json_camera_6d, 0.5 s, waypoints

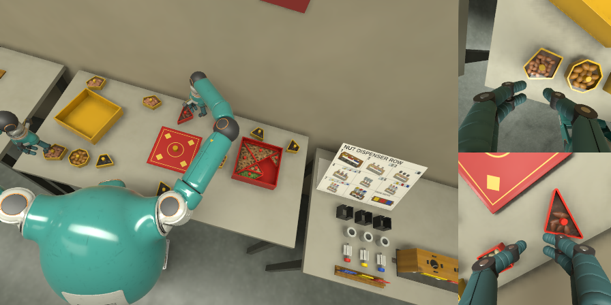R -159 -202 1323, -13 43 89, -70 -68 22, 26, tips 0 -22 146, 12 21 147, -12 21 147. L -791 -8 1111, -14 42 90, 99 4 14, 26, tips 0 22 146, 12 -21 146, -12 -20 146. Base. Camera 1208, 14 -42 -89
{"right": {"position": [-0.159, -0.202, 1.323], "rotation": [-0.702, 0.594, -0.393, -0.699, -0.679, 0.223], "gripper": 0.026, "thumb": [0.000, -0.022, 0.146], "index": [0.012, 0.021, 0.147], "middle": [-0.012, 0.021, 0.147]}, "left": {"position": [-0.791, -0.008, 1.111], "rotation": [-0.020, -0.909, 0.417, 0.989, 0.042, 0.139], "gripper": 0.026, "thumb": [0.000, 0.022, 0.146], "index": [0.012, -0.021, 0.146], "middle": [-0.012, -0.020, 0.146]}, "base": [0.000, 0.000, 0.000]}

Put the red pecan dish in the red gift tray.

{"right": {"position": [-0.217, -0.224, 1.346], "rotation": [-0.486, 0.756, -0.438, -0.863, -0.493, 0.107], "gripper": 0.026, "thumb": [0.000, -0.022, 0.146], "index": [0.012, 0.021, 0.147], "middle": [-0.012, 0.021, 0.147]}, "left": {"position": [-0.791, -0.008, 1.111], "rotation": [-0.020, -0.909, 0.417, 0.990, 0.041, 0.138], "gripper": 0.026, "thumb": [0.000, 0.023, 0.145], "index": [0.012, -0.021, 0.146], "middle": [-0.012, -0.021, 0.146]}, "base": [0.000, 0.000, 0.000]}
